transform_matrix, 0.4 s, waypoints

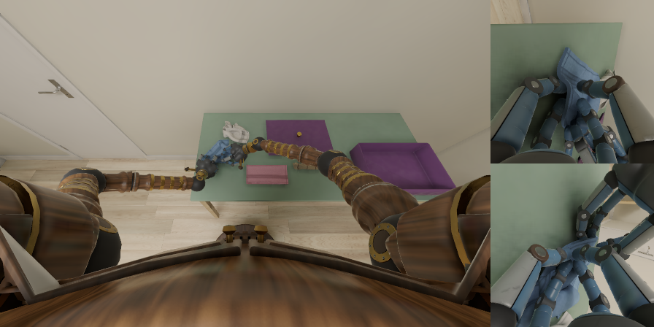R 635 142 835, 0 79 -62, 70 44 56, 8, tips 0 -14 178, 13 0 177, 0 13 178, -12 0 177. L 630 229 830, 81 -7 -58, 46 68 57, 30, tips 0 25 179, 24 -1 179, 1 -25 179, -24 0 179. Base. Head 0 62. Camera 101 1 1786, 47 0 -89, 0 -100 0
right matrix: -0.715 0.699 -0.004 0.635 0.429 0.443 0.787 0.142 0.552 0.561 -0.617 0.835; gripper: 0.008; thumb: 0.000 -0.014 0.178; index: 0.013 0.000 0.177; middle: 0.000 0.013 0.178; ring: -0.012 0.000 0.177
left matrix: -0.352 0.462 0.814 0.630 0.734 0.676 -0.066 0.229 -0.581 0.574 -0.577 0.830; gripper: 0.030; thumb: 0.000 0.025 0.179; index: 0.024 -0.001 0.179; middle: 0.001 -0.025 0.179; ring: -0.024 0.000 0.179
base: 0.000 0.000 0.000
head: 0.000 1.083

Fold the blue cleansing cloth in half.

right matrix: -0.714 0.701 -0.005 0.635 0.428 0.442 0.788 0.142 0.555 0.560 -0.615 0.834; gripper: 0.007; thumb: 0.000 -0.014 0.179; index: 0.014 0.000 0.178; middle: 0.000 0.013 0.179; ring: -0.015 0.000 0.178
left matrix: -0.292 0.509 0.810 0.635 0.762 0.636 -0.124 0.243 -0.578 0.581 -0.573 0.831; gripper: 0.031; thumb: 0.000 0.024 0.179; index: 0.027 -0.001 0.180; middle: 0.003 -0.026 0.180
head: 0.002 1.083
